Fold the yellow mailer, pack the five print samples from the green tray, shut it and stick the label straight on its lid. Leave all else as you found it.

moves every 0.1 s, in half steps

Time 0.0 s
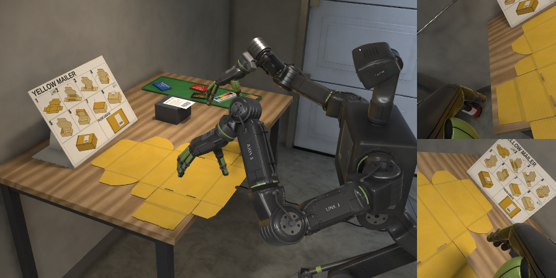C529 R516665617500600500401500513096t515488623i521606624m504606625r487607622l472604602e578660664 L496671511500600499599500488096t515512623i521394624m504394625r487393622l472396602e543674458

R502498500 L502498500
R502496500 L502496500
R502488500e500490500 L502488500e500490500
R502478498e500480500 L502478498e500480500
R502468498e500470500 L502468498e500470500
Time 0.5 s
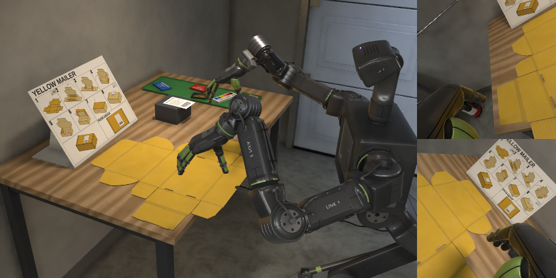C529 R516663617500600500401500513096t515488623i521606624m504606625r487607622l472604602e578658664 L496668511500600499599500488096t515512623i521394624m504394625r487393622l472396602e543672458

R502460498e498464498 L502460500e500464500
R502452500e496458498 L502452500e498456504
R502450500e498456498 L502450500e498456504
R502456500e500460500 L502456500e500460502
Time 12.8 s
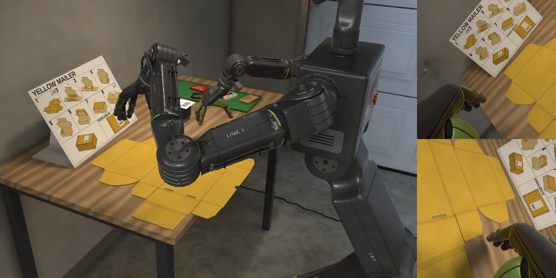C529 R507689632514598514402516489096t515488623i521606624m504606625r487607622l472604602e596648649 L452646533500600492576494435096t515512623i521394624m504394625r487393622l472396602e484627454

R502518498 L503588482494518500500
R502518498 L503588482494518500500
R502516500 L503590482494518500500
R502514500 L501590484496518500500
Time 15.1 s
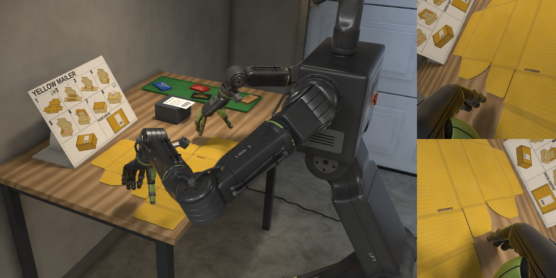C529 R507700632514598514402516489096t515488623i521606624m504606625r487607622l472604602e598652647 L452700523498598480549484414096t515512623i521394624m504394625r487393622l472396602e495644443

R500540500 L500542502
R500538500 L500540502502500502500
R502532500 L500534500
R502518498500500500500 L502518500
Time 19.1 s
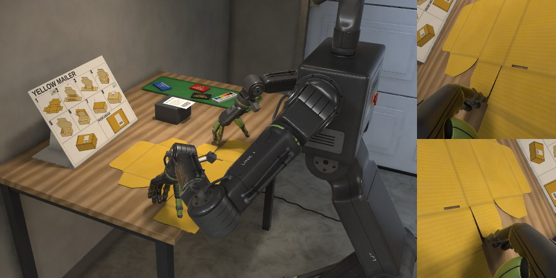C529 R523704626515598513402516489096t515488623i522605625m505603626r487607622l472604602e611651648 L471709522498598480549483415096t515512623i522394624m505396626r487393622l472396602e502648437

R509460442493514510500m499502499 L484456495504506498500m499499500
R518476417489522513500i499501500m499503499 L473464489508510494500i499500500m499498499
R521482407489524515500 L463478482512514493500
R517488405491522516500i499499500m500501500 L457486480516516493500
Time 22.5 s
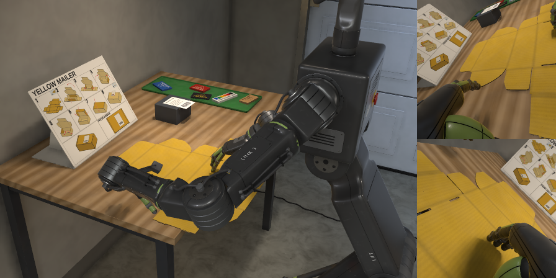C529 R519708571493600501402492521096t515488623i521606624m504606625r487607622l472604602e601680617 L446699513512599509520507402096t568529603i525369610m504354607r482355597l466388597e499642437

R502500500502500502500 Lt513498492i501490491m500496498l499496496
R502506500504502506500 Lt514498491i501492492m500496497
R504510498507502512500 L504498502t513497492i501492492m500496497l498496496
R508510498511502523500 L504504504502500498500t513497489i501495494m500497496l498496496
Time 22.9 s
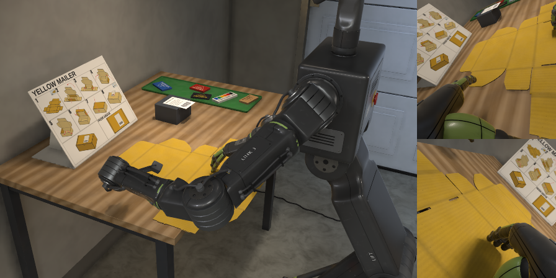C529 R519710571485599506404485521096t515488623i521606624m504606625r487607622l472604602e603681616 L446700513512599509520507402096t585521595i527358599m504348603r482355597l465387596e499642437

R510506497514502531500 L504510506502500496500t513499487m500498498
R512506497516500533500 L501516510504500494500t511501486m500499499l499496496
R512506497516500533500 L501522514506502494500t510499488l499496496
R508506496513500527500 L501526516506500492500t510500485l499496496
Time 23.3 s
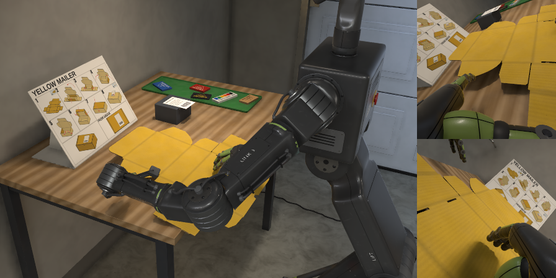C529 R520711570463591517410460518096t515488623i521606624m504606625r487607622l472604602e612682614 L447704515517598513519510402096t601515581i527357597m504347602r482355597l465385595e498645440

R506504498509500519500 L501526516506500492500t510498485l499496496
R504502500505500510500 L501524516508500494500t508500483
Re496498504 L501524516508500494500t507501482l499496496
L501524516506500492500t506500484l498496496
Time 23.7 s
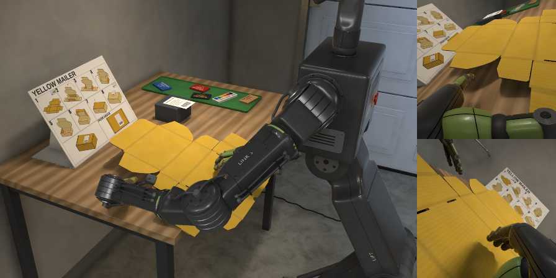C529 R520711570457588520413454517096t515487623i521606624m504606625r487607622l472604602e614682614 L447710519522596519520514403096t612512561i527357597m504347602r482355597l464382592e498650445

L501524516506500492500l498496496
L503524516508500494500t504496491l498496496
L505524518506502494500t504495489l499496496e495514528
Rt500501501 L509520528506502494500t504495489l499496495e492512532
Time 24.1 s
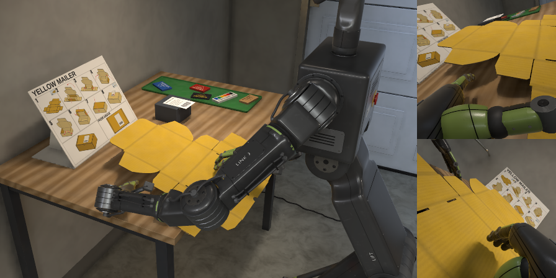C529 R520711570458588520413454517096t515487623i521606624m504606625r487607622l472604602e613682614 L447716523528593523520518404096t618506548i527357597m504347602r482355597l462378586e497654451

L512514543508504494500t503495490l499498497e494516536
L519510555508506494500t503495491l499498497
Rt500502501 L525506563508508496500t503495489
L525504565508508496500l499497496
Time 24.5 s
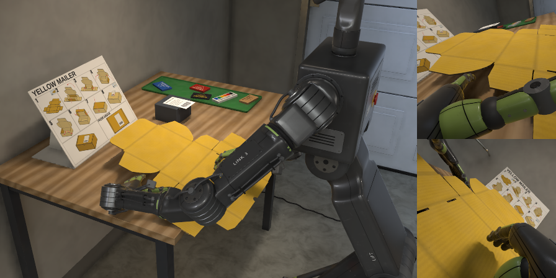C529 R520711570458588520413454517096t515487623i521606624m504606625r487607622l472604602e613682614 L452719535533590528516524404096t623495537i527357597m504347602r482355597l462377586e496658460

L523504561508506496500t500500494
Rt500501500 L518502545506504498500
L511500525i499500501l500499499
L504498508500502500500i499502503
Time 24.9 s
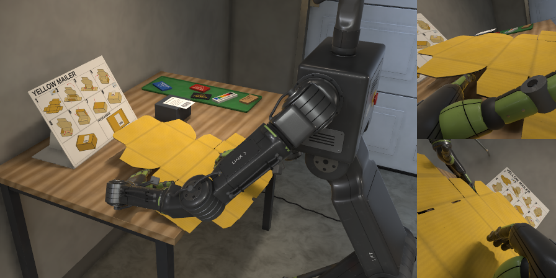C529 R520711570458588520413454517096t515489623i521606624m504606625r487607622l472604602e613682614 L454720544535589530514527405096t622498532i526357597m504347602r482355597l461376584e496660467

Rt500499500
Li500500501
Li501498498
R502498500498500498500 L504498500
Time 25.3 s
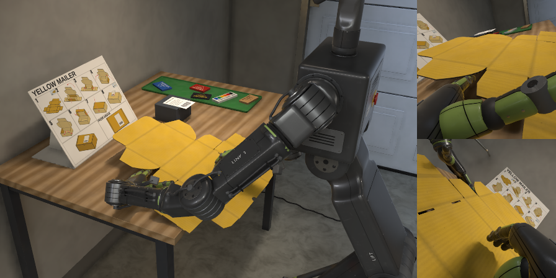C529 R520711570458588520413455517096t515488623i521606624m504606625r487607622l472604602e613682614 L454720544535589530514527405096t622498532i527357598m504347602r482355597l461375584e496660467

R500496502495500490500
R496494504491500481500 L504498498
R494492500487500475500 L506498498502502500500i500497495
R494490496487500473500 L506498498i500496494
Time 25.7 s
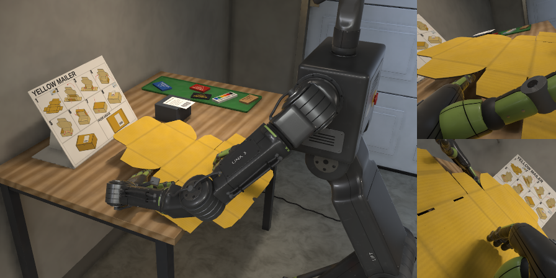C529 R520711570472595513407470520096t515488623i521606624m504606625r487607622l472604602e610682614 L455720544536588530513527405096t622498532i527356596m504347602r482355597l461375584e496661467

R495488484489502473500 L506498498i500496494
R493488472489504475500 L506496498500502500500i500499498
R492490464489504475500e448510463 L508496496i501503503
R492490464489504475500e444508461 Li501506508
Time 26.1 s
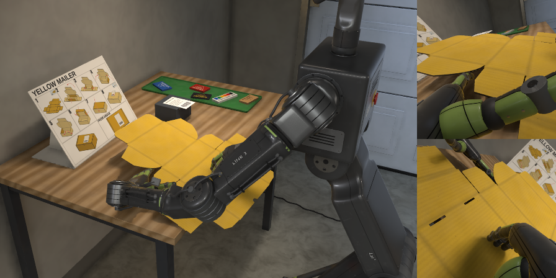C529 R518709563491599505404490524096t515488623i521606624m504606625r487607622l472604602e600684608 L456720543536588530512527405096t622498532i527355594m504347602r482355597l461375584e497661466

R492490466489504475500 L506498498502502500500i501505507
R492492468491504476500 L506498498i500504506
R495500478495502484500 L506498500
R499510490496502494500 L506498500i499499499
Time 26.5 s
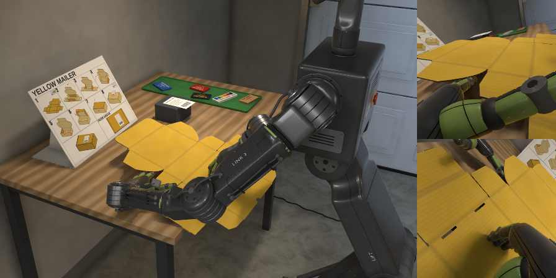C529 R517709557506600499404506527096t515488623i521606624m504606625r487607622l472604602e591686600 L457720543536588530511528405096t622498532i527360602m504347602r482355597l461375584e497661466

R500508498498502498500 Li499496494
R504504500 L504496500
Rm501500500
Li502495494
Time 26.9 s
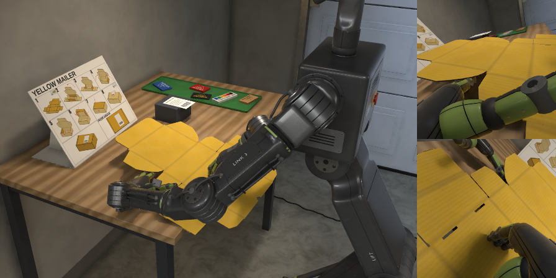C529 R517709557506600499404506527096t515488623i521606624m503607625r487607622l472604602e591686600 L457720543537588530511528405096t622498532i525359600m504347602r482355597l461375584e497661466

hold
Li503496494
Rm502500501 Li503496494
Rt510496499 Li502496494
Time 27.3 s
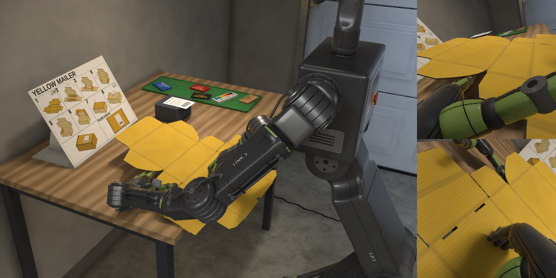C529 R517709557506600499404506528096t515488623i521606624m503606625r487607622l472604602e591686600 L457720543536588530511528405096t622498532i528356596m504347602r482355597l461375584e497661466

Rt516486494
Rt516482490 Li500496494
Rt516485490 Li499496494
Rt515493493 Li498496494
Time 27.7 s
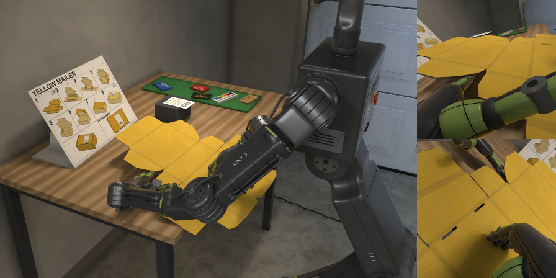C529 R517709557506600499404506528096t536469613i521606624m504606625r487607622l472604602e591686600 L457720543537588530511528405096t622498532i527354594m504347602r482355597l461375584e497661466

Li497496494
Rt510500497 Li498496494
Rt510500497 Li500496494
Rt509500497 Li503496494
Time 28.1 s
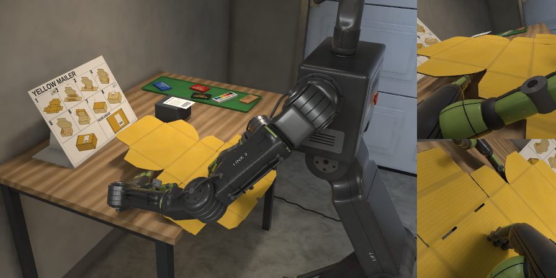C529 R517709557506600499404506528096t551469609i521606624m504606625r487607622l472604602e591686600 L457720543536588530511528405096t622498532i525352591m504347602r482355597l461375584e497661466

Rt508500497 Li506497494
Rt510500496 Li507498496
Rt509500496 Li506499498
Rt510501495
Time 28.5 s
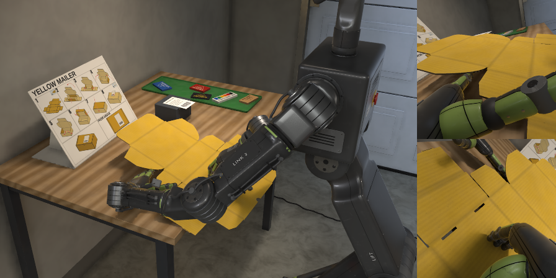C529 R517709557506600499404506528096t562470605i521606624m504606625r487607622l472604602e591686600 L457720543537588530511528405096t622498532i531351589m504347602r482355597l461375584e497661466

Rt513502493 Li500499499
R502510500498498498500 Li496501502
R502516500t507501496 Li492503505
R504518500t507501496 Li491505506
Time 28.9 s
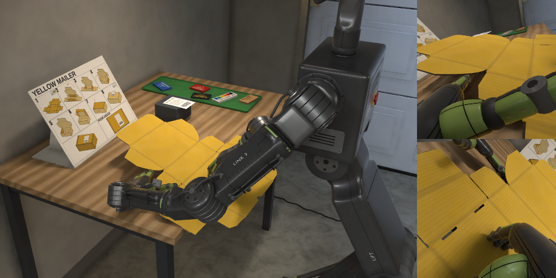C529 R516709557505600499404505528096t574472598i521606624m503605625r487607622l472604602e591686600 L457720543537588530511528405096t622498532i525353593m504347602r482355597l461375584e497661466

R506518500t507501496 Li493504505
R506518500t508502495 Li499502502
R506520500t511503492 Li506501500
R508526500502500506500t512503490 Li512497496
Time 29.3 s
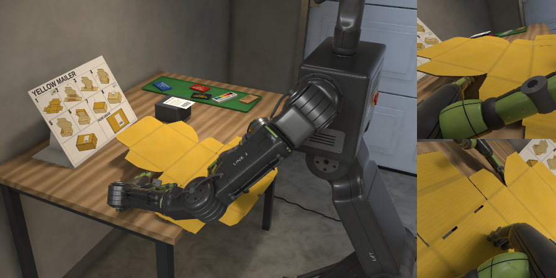C529 R516710557502600500404502528096t586475591i521606624m503605625r487607622l472604602e592686600 L457720542537588530511528405096t622498532i523359599m504347602r482355597l461375584e497661466

R510532499505500520500t511503490 Li512496494
R512534499507498526500t511504488 Li512494491
R512532501507498528500t511505488 Li510496493
R508530500507498528500t509504490 Li504497496
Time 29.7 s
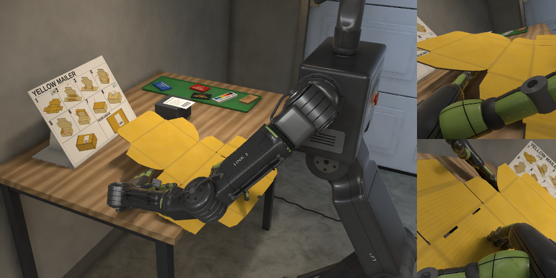C529 R517714557477597508407476527096t601480576i521606624m504606625r487607622l472604602e601687602 L457720542537588530512528405096t622498532i535353591m504347602r482355597l461375584e497661466

R504530500507498528500t506503493 L502498502500502500500i496501502
R502530500507498528500t507504491 Li488503506
R502528502507498528500t508505488 Li488504506
R500520502503498518500t508505487 Li488506506
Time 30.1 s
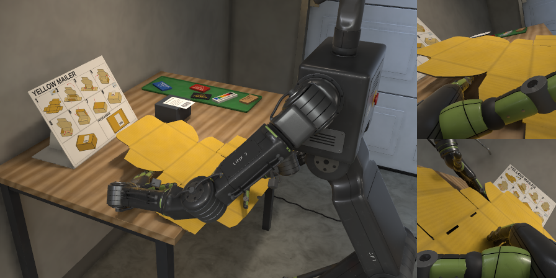C529 R516718557455588514415453524096t611488565i521606624m504608625r487607622l472604602e609687603 L457720543537588530511528405096t622498532i521357598m504347602r482355597l461375584e497661466

R502514500t507505485 Li494504504
R502514500t506504483 Li504495495
R502516502t505504483 Li508495495
R500514502t504504487 Li510495495m501499498
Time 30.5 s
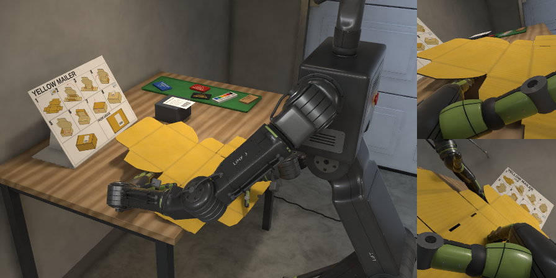C529 R516719557453587514416451524096t618494548i521607624m504610624r487607622l472604602e610687602 L457720542537588530511528405096t622498532i521359600m504347602r482355597l461375584e497661466

Rt503504490m501495501 Li512496495m500500499
Rt503505490m501495502 Li512497495
Rt502504490 Li512497495
R502512502 Li508497494
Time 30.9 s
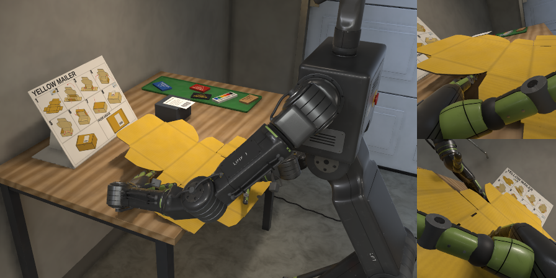C529 R516719557452587514417450524089t623505535i521607623m504611624r487607622l471603603e610687602 L457720542537588530511528405096t622498532i533356597m504347601r482355597l461375584e497661466

R502516502 Li501496494
R500520502498498494500m501494502 L502496502i494495494m500500501
R500520502 L506480500504504500500i489495494
R502520502m501492502 L508458500508508498500i489495494
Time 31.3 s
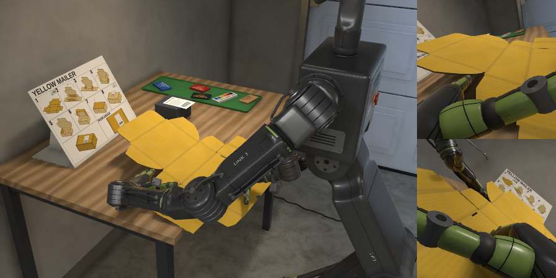C529 R516720557451586514417449524092t623504533i521609623m504613623r487608621l471603603e610687602 L458717542538587531509529405096t622498532i524354594m504347602r482355597l461375584e497661466

R502522502m501494502 L508450500510514501500i490496493
R500524502 L510454501510520509500i498496494
R500526502 L508466500509522517500i508499498e490484491
L506478502507524522500i512500500m501500500
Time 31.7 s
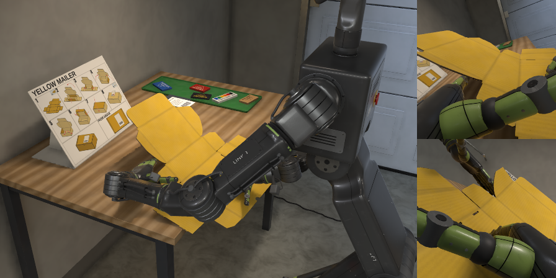C529 R516720557450585515418448524093t623504533i521610622m503615622r487610621l471603603e611687602 L460709542535588531494535407096t622498532i519353592m504347602r482355597l461375584e495658463

L510486505503524524500i512501502
R502524504i500496502 L516488505501524528500i511505506
R502524502 L518488501496520530500i511508509
R502522502 L522488497490516532500i510509509
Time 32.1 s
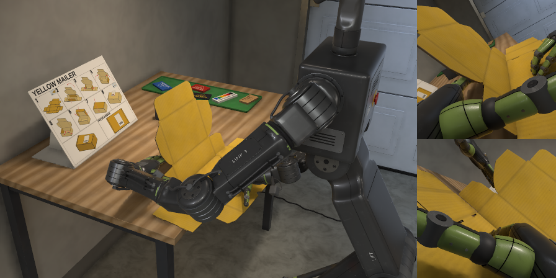C529 R516721557451586514417449524094t623504533i521611622m504614623r487610620l471603603e611687602 L461706542521594526473531409096t622498532i529360601m504347602r482355597l461375584e495656461

R502522502i500494502 L530494496488514529500i509505505
R504522502 L536502492491512526500i504499499
R504522502i500495502 L547516486493508516500i499493492
L553530481496504508500i493493492
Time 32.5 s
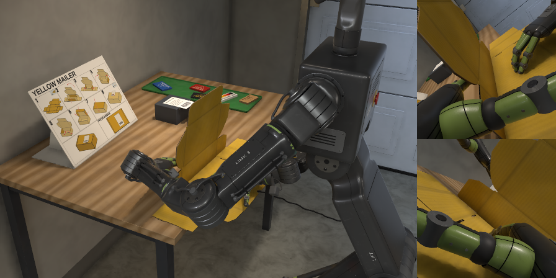C529 R516722557451586514417449524094t623504533i521612622m504614623r487610620l471603603e611686602 L469707540508598519463521409096t622498532i529358598m504347602r482355597l461375584e497654453

R504522502 L551534479494502504500i489494492
L545532478492502504500i491495493
L535526482492502504500i497499498
L523524487i507503505
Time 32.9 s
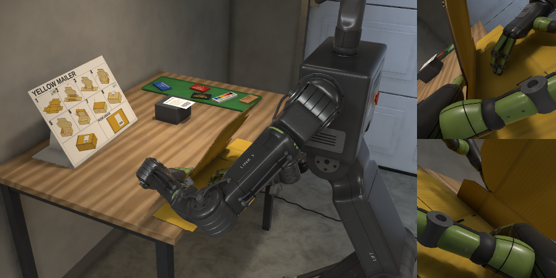C529 R516722557451586514418449524095t623504533i521612621m504615623r487611620l471603603e611686602 L478713535506599515463516409096t622498532i518351589m504347602r482355597l461375584e501655446

L506514496i511510512
L492500506i510511513
L469484518502502500500i510512513
L446470529506502498500i510510509
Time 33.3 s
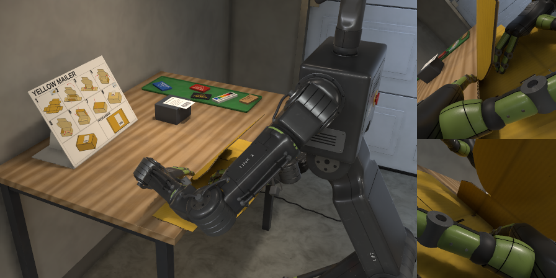C529 R516722557451586514417449523095t623504533i521612621m504615623r487611620l471603603e611686602 L474712537507598517462518409096t622498532i530361601m504347602r482355597l461375584e500655448

L434472537506500496500i507505505e467496550
L430484538506500498500i500497498
L438496537506500498500i491492493
L450502529506500498500i490490489
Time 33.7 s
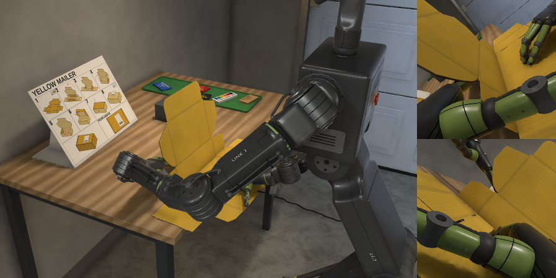C529 R516722557451586514417449523095t623504533i521612621m504615623r487611620l471603603e611687602 L460709545510597521463523410096t622498532i529359600m504347602r482355597l461375584e494655461

L471504517i489495494
L490500507i495495494
Li499496494
Li506496495
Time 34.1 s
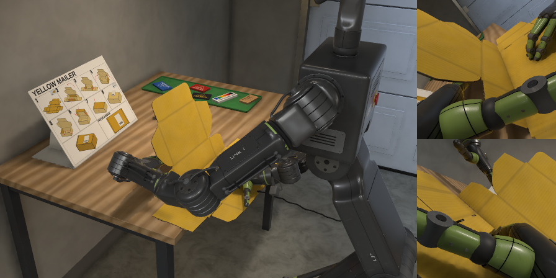C529 R516722557451586514418449523095t623504533i521612621m504615623r487611620l471603603e611687602 L458709546509597522463524410096t622498532i522354594m504347602r482355597l461375584e493656465

Li511497495
Li512497495
L498500500i511497494
L496502502i505497494
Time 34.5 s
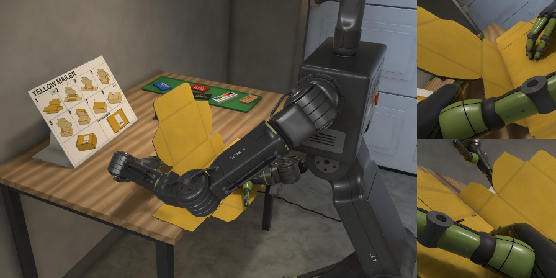C529 R516722557451586514418449523095t623504533i521612621m504615623r487611620l471603603e611687602 L458710546509597522463524410096t622498532i536351589m504347602r482355597l461375584e493656465

Li496498496
Li489499500
Li490501502
Li495502503
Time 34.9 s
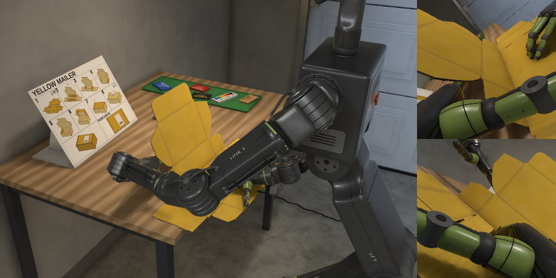C529 R516722557451586514418449523095t623504533i521612621m504615623r487611620l471603603e611687602 L457710547509597522463524410096t622498532i527351589m504347602r482355597l461375584e493656466

R502512502497498486500t500499500i500496502m501495502r500498501 L500498500i500504506
R504490506493494476500t500499500i500499500m500499500r500499500l500501500 L498498496i502508509
R503470510492490468500t500499500i500501500m500499500r501500500 L494500494498502498500i503508510
R503458514494484468500t500498499i500501500m500501500r500501500e472484541 L492500492i501504504
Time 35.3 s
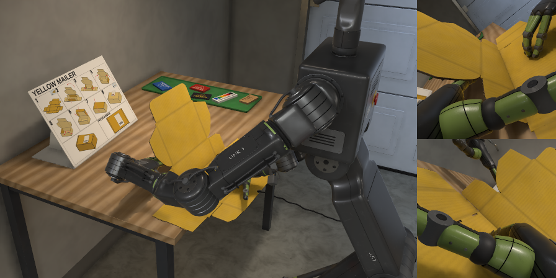C529 R517718558464593509410463521091t623506535i521611622m504614623r488610620l471603602e609686605 L456710545511597521462524410096t622498532i528359600m504347602r482355597l461375584e492655466

R507456518495476472500t499496501m500501500r500501500 L492496492i500499499
R509464524499472476500t488484533i500497501m500496501r500498501 L493496490498502498500i499496495
R511472527499470480500t465476560i500496502m500494502r500497501l501501500 L493496488496502498500i499495495
R507476526499470482500t437480570i500497501m500494501r500497501 L491496485496502498500i500495495
